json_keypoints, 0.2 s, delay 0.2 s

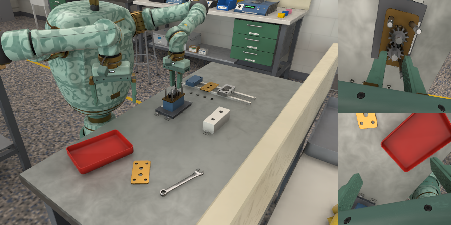R 454 -242 214, 1 0 -100, -67 -75 0, 110. L 409 137 117, 0 0 -100, -100 -4 0, 26. Base. Camera 1074 -732 629, -54 67 -51, 78 63 0
{"right": {"points": [453.5, -241.3, 333.6, 497.6, -193.0, 213.8, 411.0, -290.0, 213.4]}, "left": {"points": [409.2, 137.0, 237.0, 385.7, 135.9, 117.2, 431.5, 137.9, 116.9]}, "base": [0.0, 0.0, 0.000]}

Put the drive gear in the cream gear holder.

{"right": {"points": [453.4, -240.8, 333.7, 497.5, -192.6, 213.9, 410.9, -289.5, 213.5]}, "left": {"points": [409.7, 138.4, 219.5, 386.2, 136.6, 99.6, 432.0, 138.6, 99.4]}, "base": [0.1, 0.2, 0.000]}
